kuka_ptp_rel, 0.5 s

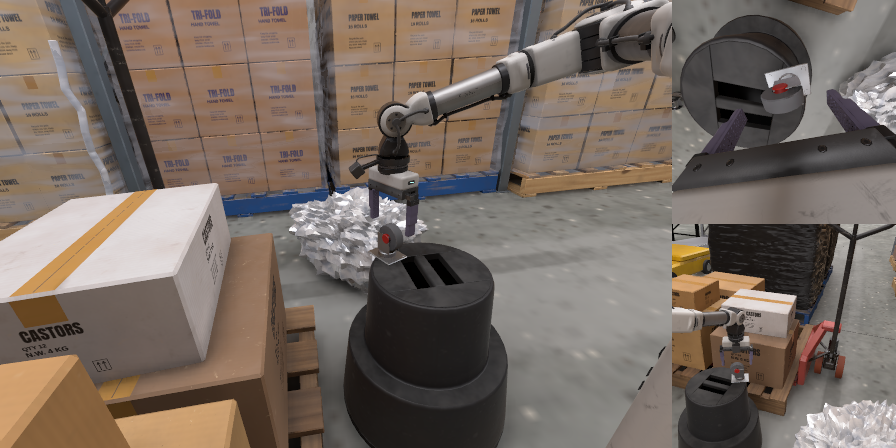R joints 32 94 -108 112 -93 72 -36, 661 168 495, 0 1 -100, 90 43 1, 110. Torso joints 333. Camera 35 356 798, 90 -9 -43, -12 -99 -6

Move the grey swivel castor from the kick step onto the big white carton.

PTP_REL {A1 -0.54, A2 -2.13, A3 -2.71, A4 -1.06, A5 -2.76, A6 -1.80, A7 0.80}
GRIP(94.0)
